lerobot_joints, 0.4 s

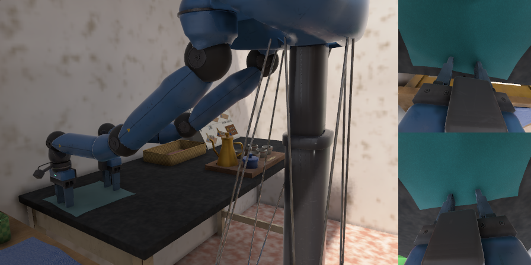R joints -21 45 47 0 -91 -58, 646 -2 814, 1 0 -100, 98 -20 1, 51. L joints -2 46 45 0 -91 -100, 686 193 814, 0 -1 -100, -98 21 0, 51. Torso joints 627. Base. Camera -264 903 1255, 47 -86 -18, -88 -47 -3
{"right_j1.pos": -20.7, "right_j2.pos": 45.3, "right_j3.pos": 46.7, "right_j4.pos": -0.1, "right_j5.pos": -91.2, "right_j6.pos": -57.8, "right_grip.pos": 54, "left_j1.pos": -2.0, "left_j2.pos": 46.3, "left_j3.pos": 44.9, "left_j4.pos": 0.3, "left_j5.pos": -90.9, "left_j6.pos": -99.9, "left_grip.pos": 54, "t1.pos": 627.3, "forward.pos": 0.0, "left.pos": 0.0, "turn_left.pos": 0.0}

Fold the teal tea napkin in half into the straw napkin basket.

{"right_j1.pos": -20.7, "right_j2.pos": 45.9, "right_j3.pos": 44.8, "right_j4.pos": 0.0, "right_j5.pos": -90.0, "right_j6.pos": -57.8, "right_grip.pos": 51, "left_j1.pos": -2.1, "left_j2.pos": 46.7, "left_j3.pos": 43.4, "left_j4.pos": 0.2, "left_j5.pos": -89.9, "left_j6.pos": -99.8, "left_grip.pos": 52, "t1.pos": 626.8, "forward.pos": 0.0, "left.pos": 0.2, "turn_left.pos": 0.0}
